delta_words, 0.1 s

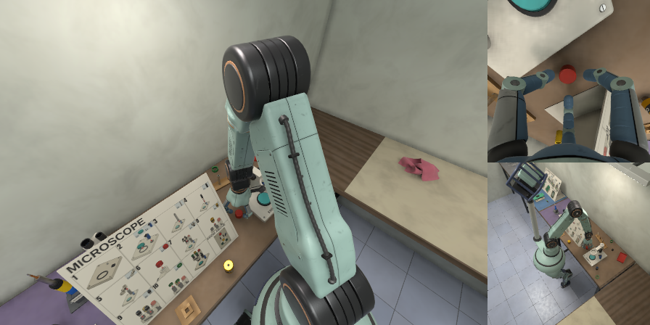R -18 688 401, -1 100 1, -30 1 -95, 52, tips 0 -33 147, 30 17 146, -30 17 147. Base. Camera 1543, 0 72 70, 100 0 0

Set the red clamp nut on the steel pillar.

R left 1 down 10 away 1 cw 1 close 6t500504500i496498500m504498500 B500500500
